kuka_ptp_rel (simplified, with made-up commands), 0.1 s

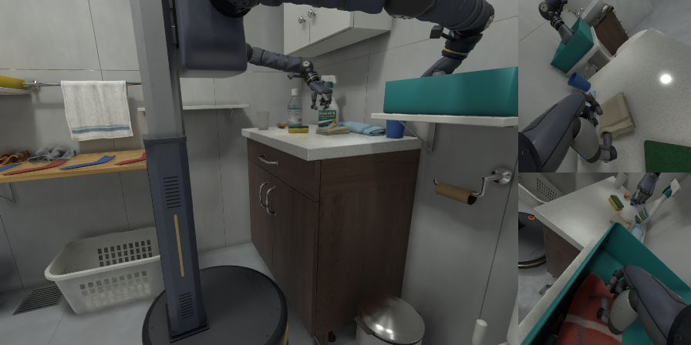R joints 68 46 -67 64 98 -81 -72, 595 -324 973, -1 -19 -98, 9 98 -19, 0, tips 17 36 106, 19 57 106, 6 45 63, -10 43 56, -22 42 51. L joints 84 44 -102 82 119 -48 -65, 579 168 962, 11 1 -99, -8 100 0, 24, tips 17 -20 106, 16 -75 108, 6 -43 74, -10 -40 66, -22 -39 59. Torso joints 770. Base. Camera -162 -812 1000, 38 89 -26, 91 -41 -3

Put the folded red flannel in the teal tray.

R: PTP_REL {A1 -0.07, A2 -0.06, A3 0.01, A4 -0.08, A5 -0.03, A6 0.06, A7 -0.05}
R: GRIP(0.0)
L: GRIP(24.8)
